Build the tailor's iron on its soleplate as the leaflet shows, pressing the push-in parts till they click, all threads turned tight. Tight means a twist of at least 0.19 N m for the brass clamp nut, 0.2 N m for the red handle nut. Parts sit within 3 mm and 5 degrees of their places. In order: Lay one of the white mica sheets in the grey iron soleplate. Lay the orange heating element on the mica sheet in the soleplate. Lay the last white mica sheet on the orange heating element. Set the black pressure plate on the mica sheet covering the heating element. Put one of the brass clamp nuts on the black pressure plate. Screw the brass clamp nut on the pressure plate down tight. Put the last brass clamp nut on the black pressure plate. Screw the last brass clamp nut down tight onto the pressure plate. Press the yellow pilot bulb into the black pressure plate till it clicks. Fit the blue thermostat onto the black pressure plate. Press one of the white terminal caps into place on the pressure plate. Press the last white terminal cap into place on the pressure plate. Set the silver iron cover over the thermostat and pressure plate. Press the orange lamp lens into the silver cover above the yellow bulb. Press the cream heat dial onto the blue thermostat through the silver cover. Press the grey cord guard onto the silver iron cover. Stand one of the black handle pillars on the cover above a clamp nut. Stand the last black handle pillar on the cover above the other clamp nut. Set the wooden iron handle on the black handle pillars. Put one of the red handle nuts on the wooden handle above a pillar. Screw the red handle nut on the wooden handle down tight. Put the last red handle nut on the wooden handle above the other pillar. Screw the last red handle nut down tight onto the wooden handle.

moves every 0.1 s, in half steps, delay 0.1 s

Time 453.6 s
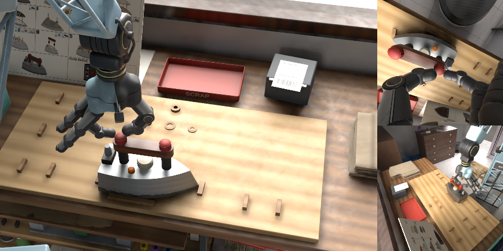C545 R460731473499600500403499475013t500480657i530625657m500517660r470624658e443571405

R500508500500432500500
R498510501500510500500
R497512500500576500500t500499501
R497512500500604500500t500499502
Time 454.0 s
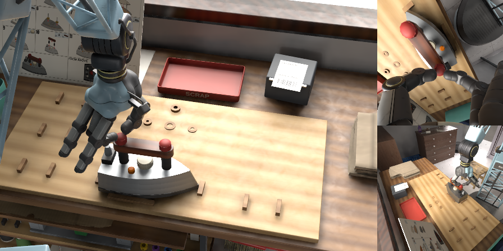C545 R460732473499600500422499437013t500481656i530625657m500518660r470624658e447572404

R497512500498608501500t500499503
R499510498498608501500t500499504m500499501
R499510498498608501500
R497510500500610500500t500499505
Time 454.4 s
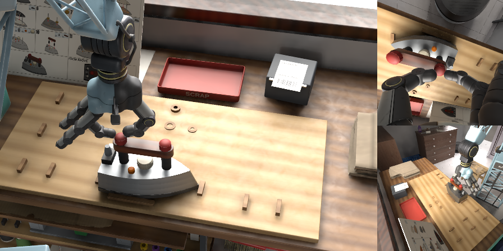C545 R460732474499600501400499504014t500481655i530625657m500519660r470624658e440571407

R497512500500610500500t500498505m500498500
R497512500498608501500
R497512500498608501500t500498505
R498512501500608500500
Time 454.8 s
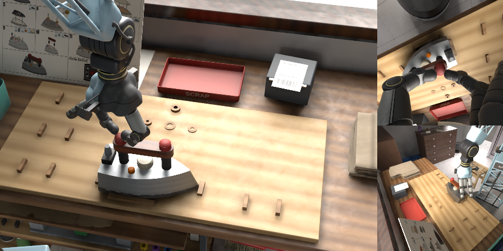C545 R461732474499600502429498570014t500481656i530625657m500519661r470624658e433571409

R498512501500608500500t500497506m500497499
R498514501500608500500e461506527
R498514501500608500500t500497506e459508529
R498514501500608500500e458510527
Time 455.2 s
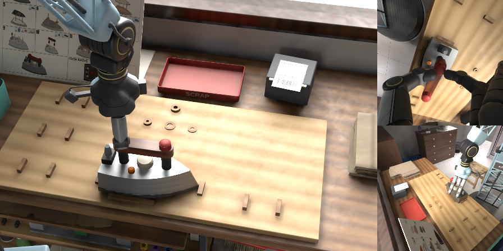C545 R461732474500600502494498600014t500481657i530625657m500518661r470624658e426571412

R498514501500608500500t500497506e461512527
R500512503500608500500m500497498
R500508503499608498500
R500504503500584497500t500496506
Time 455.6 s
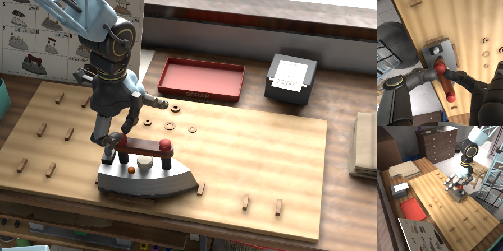C545 R461732473500600501562499578013t500481657i530625657m500518660r470624658e418572415

R500502503500512497500t500496506m500500499
R500500503502440499500m500502501
R501500502500402500500
R500502500500394500500t500497503
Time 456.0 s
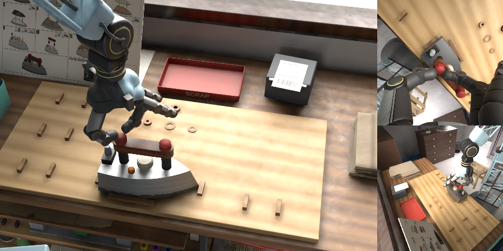C545 R461731474501600501573499568012t500480660i530625657m500516659r470624658e416572415

R501504502502394499500
R500502503503396500500t500501497
R500502500501396502500
R498500501500396500500t500503495
